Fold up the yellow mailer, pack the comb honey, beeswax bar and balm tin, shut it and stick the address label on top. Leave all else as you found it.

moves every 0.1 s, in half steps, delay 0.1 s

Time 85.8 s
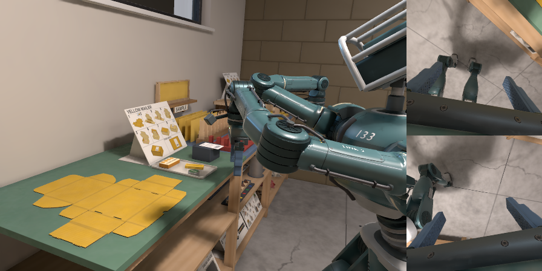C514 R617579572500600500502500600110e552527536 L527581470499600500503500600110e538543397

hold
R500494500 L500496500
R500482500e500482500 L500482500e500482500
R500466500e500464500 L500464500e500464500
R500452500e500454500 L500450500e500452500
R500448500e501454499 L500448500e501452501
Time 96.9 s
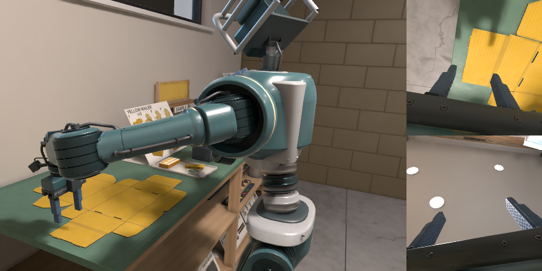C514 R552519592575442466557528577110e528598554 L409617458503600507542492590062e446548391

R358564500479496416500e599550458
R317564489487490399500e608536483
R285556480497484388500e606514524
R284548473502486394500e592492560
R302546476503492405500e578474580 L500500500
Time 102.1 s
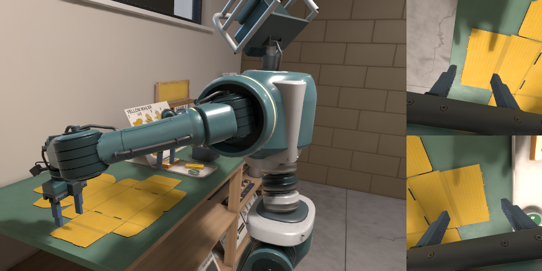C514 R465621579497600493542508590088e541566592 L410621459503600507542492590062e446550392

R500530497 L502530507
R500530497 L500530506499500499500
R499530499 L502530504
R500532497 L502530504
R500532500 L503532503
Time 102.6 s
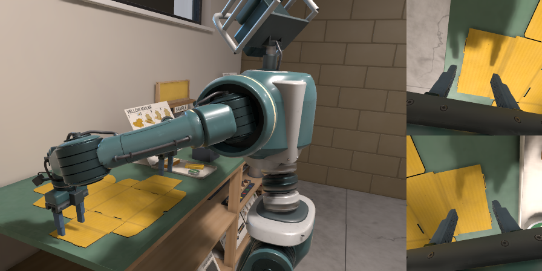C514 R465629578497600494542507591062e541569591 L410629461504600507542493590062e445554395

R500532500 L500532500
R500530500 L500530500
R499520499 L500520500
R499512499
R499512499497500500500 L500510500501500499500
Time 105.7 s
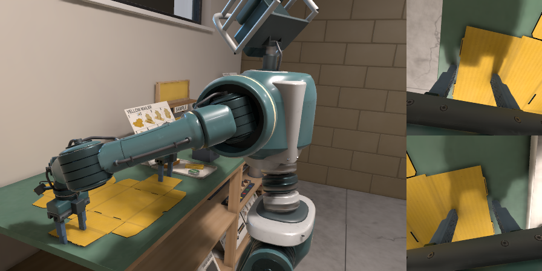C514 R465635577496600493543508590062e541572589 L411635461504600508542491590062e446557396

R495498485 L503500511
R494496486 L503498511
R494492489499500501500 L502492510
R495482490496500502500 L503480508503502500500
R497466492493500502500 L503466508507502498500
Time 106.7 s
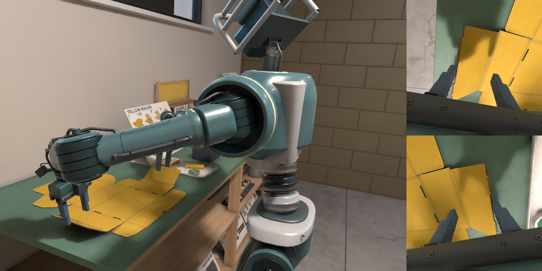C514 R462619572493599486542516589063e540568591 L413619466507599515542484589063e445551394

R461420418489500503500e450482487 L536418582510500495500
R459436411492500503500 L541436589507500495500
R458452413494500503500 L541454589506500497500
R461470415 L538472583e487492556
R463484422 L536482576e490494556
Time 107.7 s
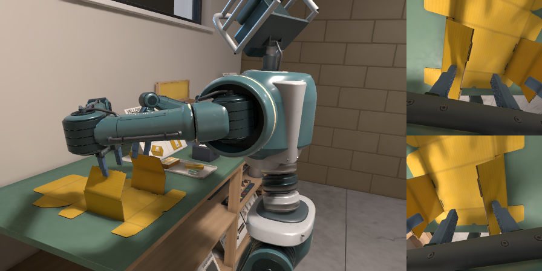C514 R445598535489597477542525587062e516565579 L430598503511597523541475588062e439546417

R500500500
hold
R508492521501500499500 L489492482500500500500
R525478558506500497500 L471478446496500502500
R531470588510500495500 L450470421490500505500
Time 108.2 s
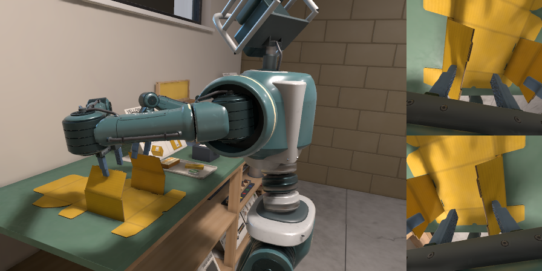C514 R446597536489597477542525587062e517564580 L429598502511597523541475588062e439545415

R520472597513500495500 L437472423486502506500
R487488588514500494500 L423488454486500506500
R445508575512502492500 L409508495487500505500e494488548
R420526560511500494500 L405530524489500503500e494496581
R417538555510500495500 L408542532490500505500
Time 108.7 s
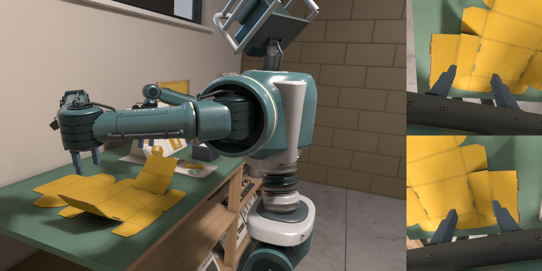C514 R445593558494599487543514589062e519558584 L412593488507599513542485590062e439541413

R435558541508500497500 L430562526493500505500
R464582521506500500500 L462586514496500504500
R486604506504500501500e493534478 L486606506
R493612502e499536480 L494610503
R494608500 L497606503499500501500
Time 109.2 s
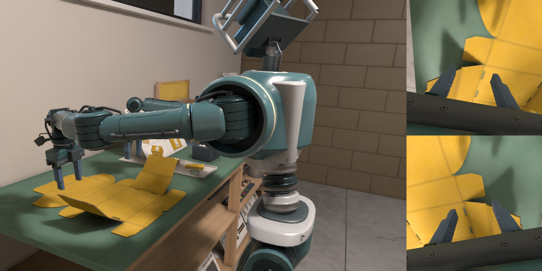C514 R432614567497600492543508590062e508561573 L397614494505600508542491590062e441551431

R497600500 L499600501
R497580500501500501500 L499582501
R500554500 L500556500
R500530500 L500530500
hold
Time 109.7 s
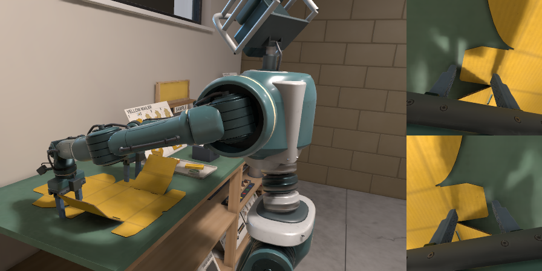C514 R431634567496600493543508590062e507567568 L396634494505600507542492590062e444559438

hold
hold
R500504500
R500506500
hold
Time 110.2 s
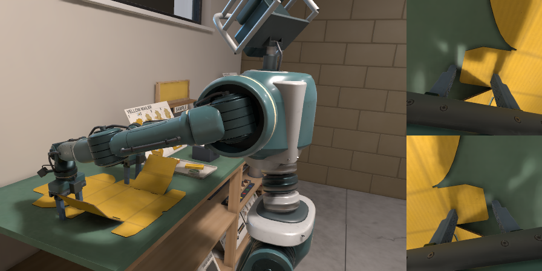C514 R431635567496600493543508590062e507567567 L397635494504600506542493590062e444560438

hold
R494504495 L503504508
R491502489 L505504515
R488502484500498500500 L507502520
R491502486 L508502521
R494494492 L506496514
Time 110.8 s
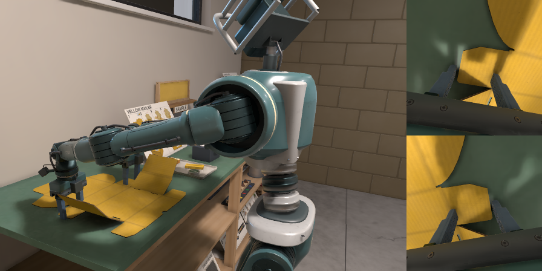C514 R430635565497600494543507590063e506567565 L397635495504600506542493590063e445560440

R497486494 L505486510
R495474490 L505474510
R494466486496500502500 L506464514e493478490
R489456479494500503500 L511456521506500500500e487474491
R487450472490500505500 L514450529508500497500
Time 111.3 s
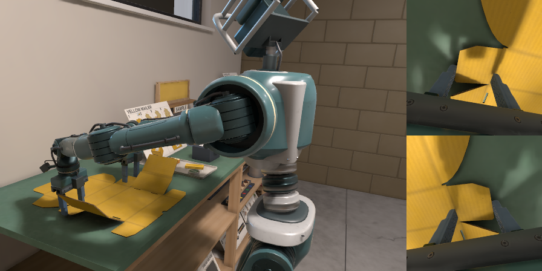C514 R430630565497600494543507590063e506565567 L398630497503600506542493590063e443556438

R483450463486498506500 L517448537514500494500
R480456454482498508500 L522454544519502491500
R477466449478500509500 L523464549524502489500
R475476444476500511500 L525474553525500488500
R475488444474500511500 L524486554525500488500
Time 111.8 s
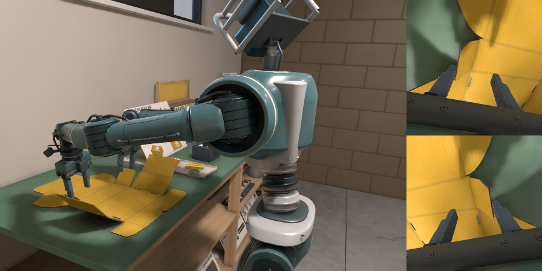C514 R425618556491598482542520588063e505563567 L402617505509598519541479589063e442553436

R477502449474498511500 L525498553522500488500
R480516454479500508500 L522514547519500491500
R481530461487500505500 L519528542512500492500
R486550468493500502500 L513548531507500495500
R488560478 L510556525
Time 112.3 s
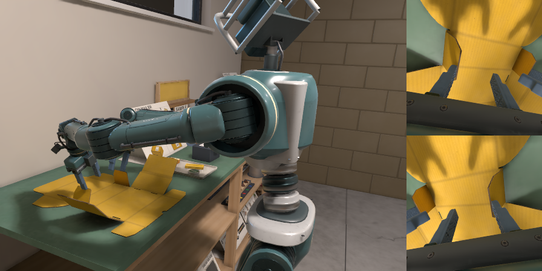C514 R420618544484593468540536584062e503566563 L407618517516593533539464585062e444557441

R494556486 L508556512
R498556496 L504558504
R501542501 L500542497
L499516499
R500504503
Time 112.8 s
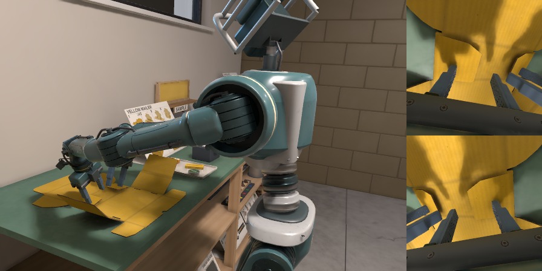C514 R419631542484593466540537584062e502569558 L408630520516593534539462584062e448562445

hold
hold
R509472522506500497500e508486529 L488470478493500502500e484476479
R520438543514500494500 L478436456486500506500
R525410556521500492500 L474408446479500511500
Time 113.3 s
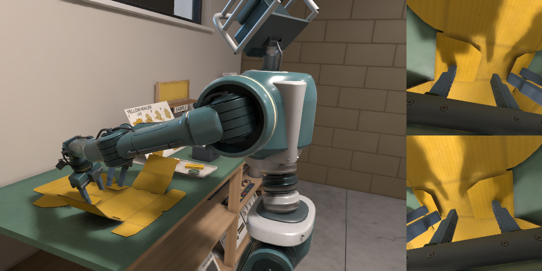C514 R420629543485593468540536584062e503568559 L408629518516593533539464585062e447561444

R532402551525500488500 L482404443474500511500
R553410537526502486500 L503408438472502513500
R576422518525502488500 L532422432474502511500
R596446493518500489500 L565444429482500508500e484458417
R605468474510500493500 L585466434489500503500
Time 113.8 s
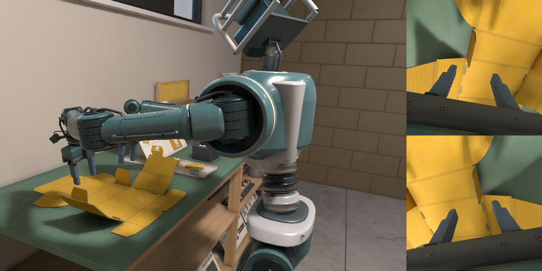C514 R431607554493599488543513589062e508560573 L407606502506599512542487590062e440547430

R609490461504500496500e563516547 L598486438494500500500
R610498454 L604496443
R610502451 L607500446499500499500
R609506456 L602506445
R596530472 L582530443
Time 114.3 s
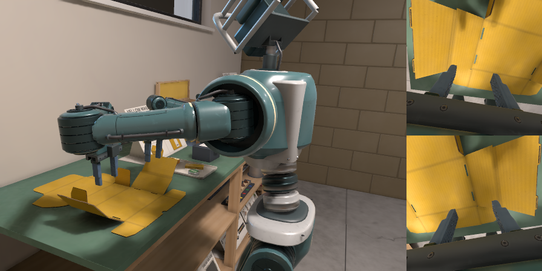C514 R462602544496600494543507590062e527565586 L434602485503600507542492590062e441544405

R580558492 L558560442
R557586512 L528588449
R538602521 L505602459e516534471
R519610518499498499500 L499608475
R507604507 L500602489
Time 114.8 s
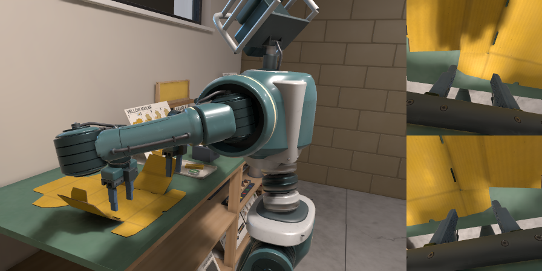C514 R478621544497600494543507590062e542573589 L443621472504600507542492590062e445552395

R501578501e509520490 L501578499
R500548500e504510496 L500550500
R499520501 L499522501
hold
R501508499
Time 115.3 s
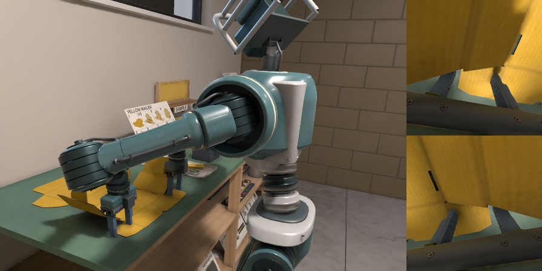C514 R478635545497600494543507590062e543576588 L444635472504600507543492590062e446557396

hold
L500502503500500500500
R497504492 L502502507
R494502486 L503502514
R492500482 L505502518
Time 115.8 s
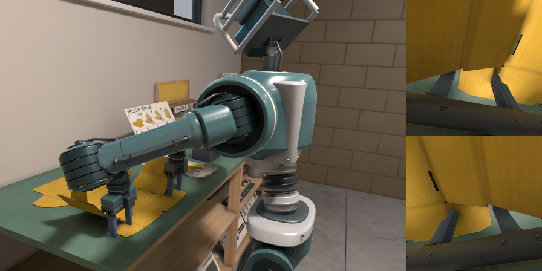C514 R478635545497600495543506590063e543576587 L444635472503600506542493590063e445558397

R492500482 L506500517
R494494489 L505494513
R495484490 L505484510
R494472489 L506472511
R494464486494500503500 L508464515
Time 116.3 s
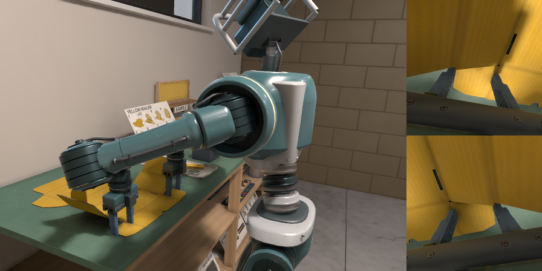C514 R477634543498600495543506590064e541577587 L444634474503600505542494590064e445558399

R491456478493500505500 L509456522506500497500
R487450469490500505500 L513450531510500495500
R483450460486500506500 L519450539515502492500
R480456454481500509500 L522456544519502491500e497488500
R477466449476498511500 L525466550524500489500e499494501
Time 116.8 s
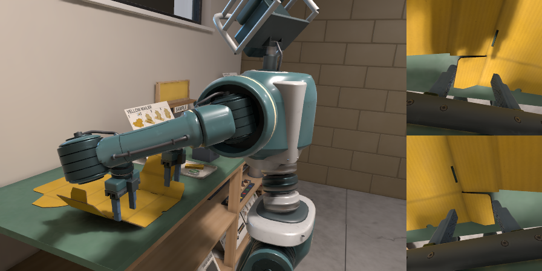C514 R475621538495599490544511589064e538574587 L446622479506599510542488590063e444553399

R475474444474498511500 L525474553526500489500
R475486444472498513500 L525486553528500487500
R477500449474500511500 L523498551525502488500
R478514453479500508500 L522514547519502491500
R481528458486500506500 L519528542512500492500
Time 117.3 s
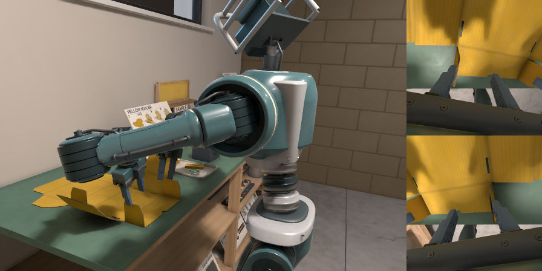C514 R469615527486595472541531586062e537576585 L452615490513595528540469586062e444554400

R487548469 L513546531
R488552475 L511550526506500497500
R494554486 L508556512
R498558496 L503558503
R501540501 L499540499500500500500
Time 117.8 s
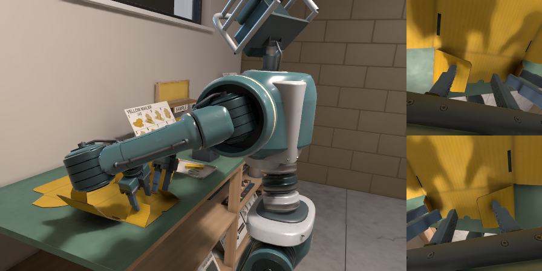C514 R466627519484593467540537584062e537583580 L455627497516593534539462584062e445563405

L499516499
hold
hold
R509470522506500497474 L491472481494500503500e492474488
R520438543512500492500 L480442460487500505500e488452478
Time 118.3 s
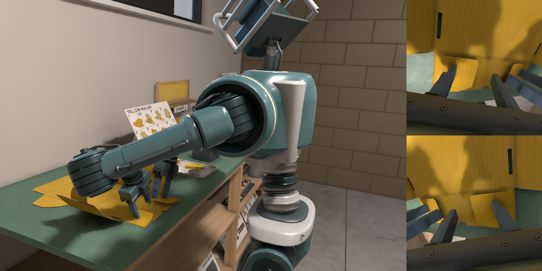C514 R466630520483593467540537584062e537583580 L455630497516593534539463584062e445562404

R524410554519500491500 L475416450481500509500
R522408553524496489500e476442529 L479412451476504511500
R502426542523478499500 L489428468479520514500
R480454531516456509500 L504452487484540515500
R465480517508442515500 L517478505488554513500
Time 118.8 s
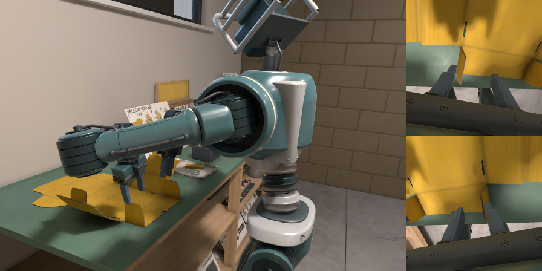C514 R469611532489598482532520593036e533571587 L451611486509598517550481585062e442550403

R459494512504438517500 L523494516493558510500
R458498507501438520500 L524502522496560510500
R458498507501438520500 L524502522496562510500
R459500506502438521500 L524502522496562510500e493490543
R458502505502436521500 L524504522496560510500e495490541
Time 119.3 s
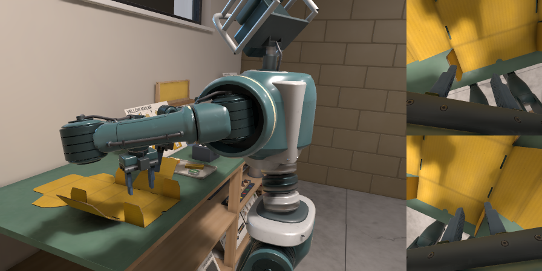C514 R460609534484596478481519596036e531569587 L456610490505600509585491552062e440549412

R450508501501436520500 L524504522498560509500e496488543
R443516494501438520500 L525504523498560509500e498492541
R427532482501442520500 L522510523498560509500
R412546471502446518500 L521520522496560510500
R405556464502448518500 L515544519496560510500
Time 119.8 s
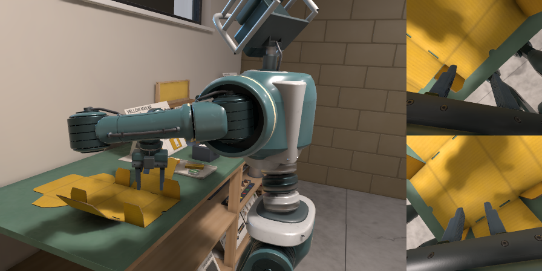C514 R443614532482593468427509568036e520569579 L463612497499600504600501495062e439547425

R412560466501452517500 L512566516498558509500
R440566477502466513500 L506586511499544507500
R470572489502484507500 L503594508499526504500
R491568498 L502576504
R500556500 L501548501
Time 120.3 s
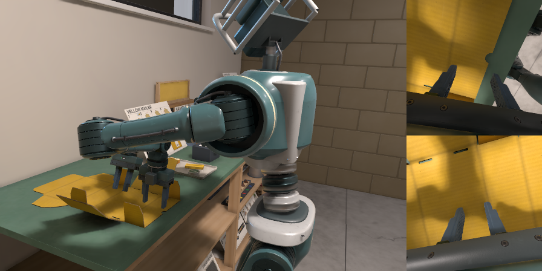C514 R428629526483591463410500544036e509572566 L465629500494600503591507458062e441554430

R500532500501500501500 L500522500501500501500
Le500500500
L497502500
hold
hold
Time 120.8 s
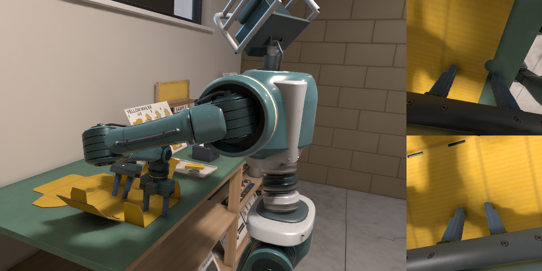C514 R428634526482591463410500543036e509574564 L465635500493600503590507457062e442557431

R501524501 L492502500
R500530500 L486500503500500500500
L479500505
L480500507
hold
hold
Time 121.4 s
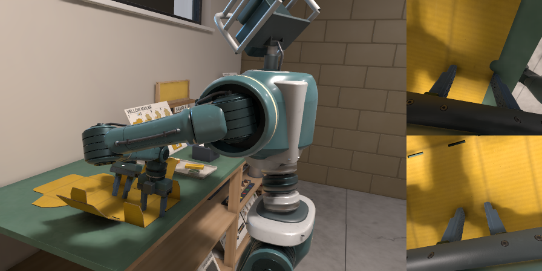C514 R428634526482591463410500543036e509574564 L463635500494600503590507457063e442557431

hold
L487500505
L486500506
hold
hold
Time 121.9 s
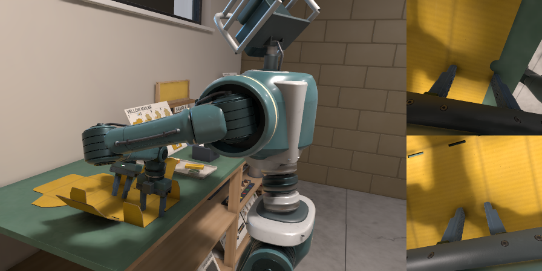C514 R427634526482591463410500543036e509574564 L463635501494600503590506457063e442557431

hold
L489496506
L489494506
L489490506
L487486505
L486482506
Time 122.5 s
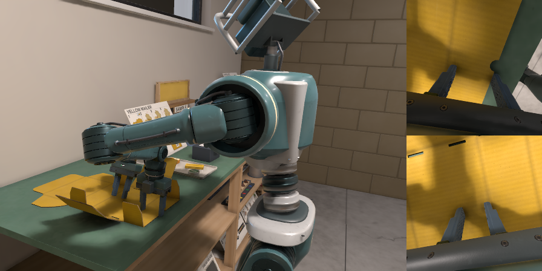C514 R427634526482591463410500543036e509574564 L462634501494600503590506457063e442557431

L486478506
L483472509
L479468511
L475464512
L471464514
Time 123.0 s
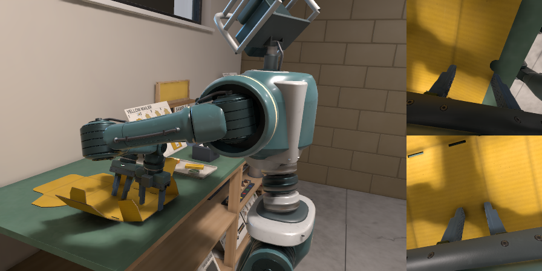C514 R427634526482591463410499543036e509574564 L461629501494600502590506457064e441554431

L468464517e494472503
L476474511
L500488500
L522506488
L535528483
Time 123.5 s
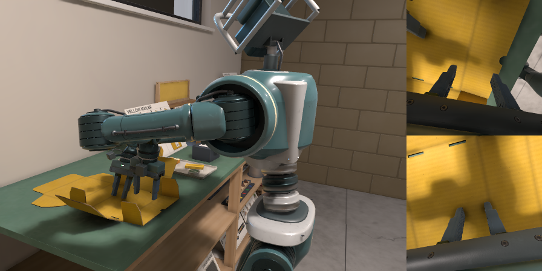C514 R427634526482591463410500543036e509574564 L458621503493600503590508457062e440549431

L535544483
L528554487
L514552494
L500536500
L492518503
